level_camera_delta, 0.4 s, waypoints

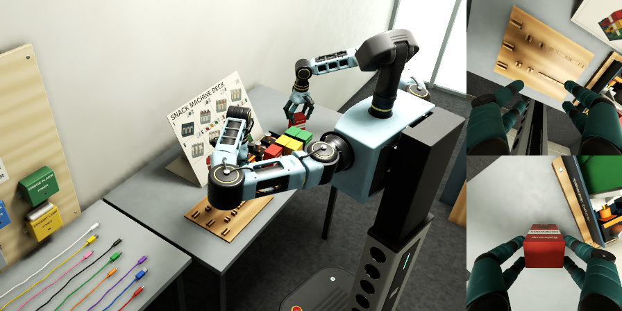R 281 1053 1568, 0 100 0, -90 0 -43, 54, tips 19 -35 131, 19 35 131, -19 35 131, -19 -35 131. L 23 983 1130, 0 100 0, 17 0 99, 59, tips 19 37 131, 19 -38 131, -19 -37 131, -19 37 131. Base. Camera 1948, 0 63 78, 100 -1 0

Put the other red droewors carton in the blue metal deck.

R498449493500498500484t500509499i500486498m500487498r500513498 L500500500500500500501t500500500i500500500m500500500r500500500 B500500500
